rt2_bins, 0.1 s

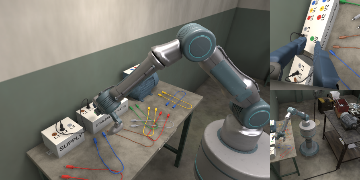R 508 469 150, 70 -16 -70, -71 -28 -65, 27. Base. Camera -196 765 731, 70 -50 -52, -56 -83 4

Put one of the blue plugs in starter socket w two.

0 125 127 124 111 125 142 178 128 128 128
